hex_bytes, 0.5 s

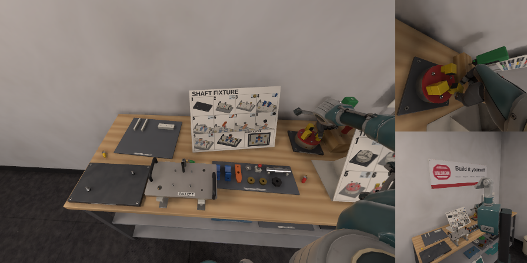R 583 566 505, 28 94 -20, 61 -2 79, 6, tips 17 32 124, 17 61 126, 6 45 62, -10 43 56, -22 42 51. Base. Head -20 47. Camera 662, 0 73 68, 100 0 0

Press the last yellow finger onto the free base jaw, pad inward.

7FF7FF80D800800800E677DF6D585F7E2930869800800800800800800800800800800800800800800
